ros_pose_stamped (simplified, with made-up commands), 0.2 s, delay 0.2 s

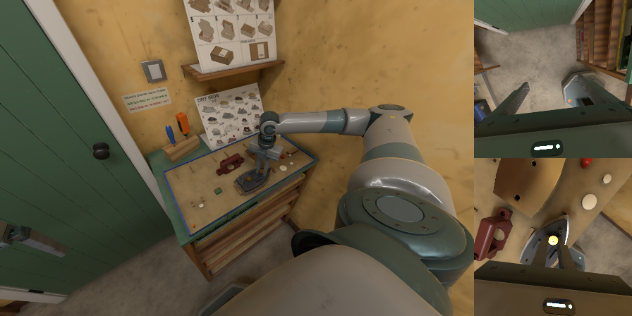R 456 -413 60, 0 0 -100, -90 -43 0, 22. L 496 344 143, 0 0 -100, 0 -100 0, 128. Base. Head -34 44. Camera 122 -47 622, 59 -40 -70, -56 -83 0
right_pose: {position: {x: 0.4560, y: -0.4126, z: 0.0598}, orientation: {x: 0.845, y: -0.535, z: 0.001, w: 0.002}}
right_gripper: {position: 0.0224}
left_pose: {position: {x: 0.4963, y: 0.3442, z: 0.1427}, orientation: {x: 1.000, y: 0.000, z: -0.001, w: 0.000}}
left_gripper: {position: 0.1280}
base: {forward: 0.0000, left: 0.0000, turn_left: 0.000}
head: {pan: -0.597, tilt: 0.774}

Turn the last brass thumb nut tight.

right_pose: {position: {x: 0.4599, y: -0.4127, z: 0.0598}, orientation: {x: 0.452, y: -0.892, z: -0.001, w: 0.001}}
right_gripper: {position: 0.0132}
left_pose: {position: {x: 0.4962, y: 0.3445, z: 0.1424}, orientation: {x: 1.000, y: 0.000, z: -0.001, w: 0.000}}
